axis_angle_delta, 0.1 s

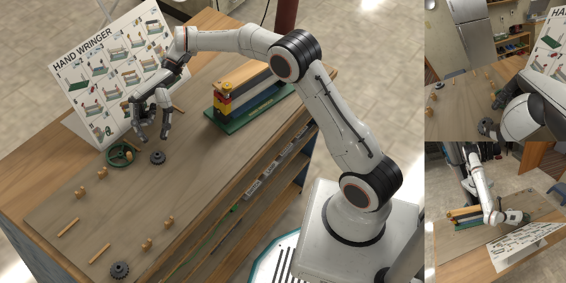R 661 -42 80, -36 61 -71, 86 51 0, 16, tips 22 40 176, 22 93 178, 9 62 106, -14 57 94, -30 56 85. Camera 212 754 1172, 20 -59 -78, -94 -33 1

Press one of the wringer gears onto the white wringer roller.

position: 0.0 0.0 0.1; rotation: -0.21 -0.33 -0.92 0.4; gripper: 1.6; thumb: 0.0 0.0 0.0; index: 0.0 0.0 0.0; middle: 0.0 0.0 -0.1; ring: -0.1 0.0 0.0; little: 0.0 0.0 0.0
